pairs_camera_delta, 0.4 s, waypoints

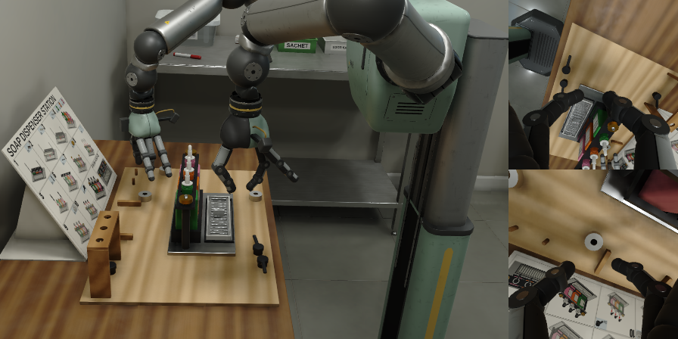R -285 -16 1502, -6 90 43, 54 39 -74, 43, tips 0 -31 145, 23 103 129, 0 30 147, -23 102 129. L -25 28 1130, -6 90 43, -92 11 -36, 21, tips 0 20 145, 23 -102 129, 0 -19 147, -23 -103 129. Base. Camera 764, 6 -90 -43

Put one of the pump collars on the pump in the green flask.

R: position x=-4 y=+65 z=+31 rotation rx=+0.0 ry=-0.2 rz=+0.2 grip=+1 thumb thumb_x=+0 thumb_y=+0 thumb_z=+0 index index_x=+0 index_y=+0 index_z=+0 middle middle_x=+0 middle_y=+0 middle_z=+0 ring ring_x=+0 ring_y=-1 ring_z=+1 | L: position x=+0 y=+0 z=+0 grip=+1 thumb thumb_x=+0 thumb_y=+0 thumb_z=+0 index index_x=+0 index_y=+0 index_z=+0 middle middle_x=+0 middle_y=+0 middle_z=+0 ring ring_x=+0 ring_y=+0 ring_z=+0 | base forward=+0 left=+0 turn_left=+0.0
